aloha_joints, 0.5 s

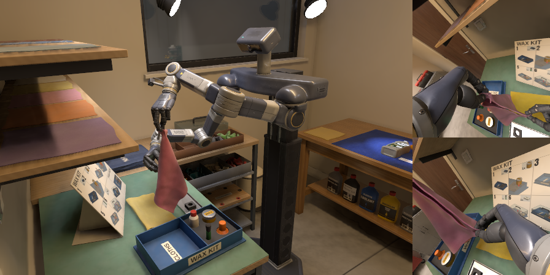R joints 59 35 -62 88 88 -58 15, 530 -109 999, -9 90 -42, 99 10 1, 0, tips 15 40 125, 24 50 125, 7 50 126, -10 40 58, -21 40 53. L joints -8 110 -82 63 60 -116 94, 543 -28 1214, 8 6 -100, -80 -59 -10, 0, tips 11 -38 123, 24 -47 125, 6 -57 124, -10 -43 56, -22 -42 51. Torso joints 616. Base. Camera 955 988 1576, -49 -80 -35, -85 53 -3
[-0.138, 1.912, -1.431, 1.103, 1.042, -2.017, 1.647, 0.00, 0.011, -0.038, 0.123, 0.024, -0.047, 0.125, 0.006, -0.057, 0.124, -0.010, -0.043, 0.056, -0.022, -0.042, 0.051, 1.023, 0.606, -1.089, 1.542, 1.534, -1.018, 0.262, 0.00, 0.015, 0.040, 0.125, 0.024, 0.050, 0.125, 0.007, 0.050, 0.126, -0.010, 0.040, 0.058, -0.021, 0.040, 0.053, 0.616, 0.000, 0.000, 0.000]

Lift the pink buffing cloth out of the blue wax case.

[-0.109, 1.910, -1.417, 1.151, 1.041, -1.989, 1.621, 0.00, 0.017, -0.057, 0.116, 0.021, -0.038, 0.121, 0.006, -0.051, 0.122, -0.011, -0.043, 0.056, -0.022, -0.042, 0.051, 1.051, 0.671, -1.103, 1.563, 1.526, -1.051, 0.289, 0.00, 0.016, 0.057, 0.119, 0.022, 0.043, 0.123, 0.005, 0.040, 0.121, -0.011, 0.042, 0.057, -0.022, 0.042, 0.051, 0.616, 0.000, 0.000, 0.000]
